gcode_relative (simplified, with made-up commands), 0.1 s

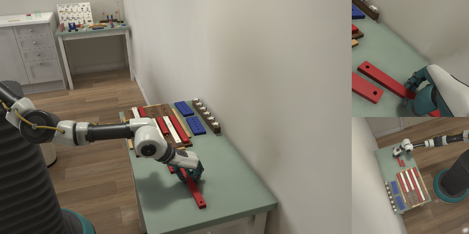R 546 -598 17, 11 -3 -99, 96 -25 11, 17, tips 15 31 124, 23 62 126, 6 63 125, -9 40 61, -21 39 55. Base. Camera 151 -1215 663, 44 75 -49, 85 -52 -4

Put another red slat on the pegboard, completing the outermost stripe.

G91 G1 X0.0 Y0.0 Z0.0 A0.0 B0.0 C0.0 S1.9
M100 (ring) 0.0 0.0 -1.0
M100 (little) -0.2 1.0 -1.5
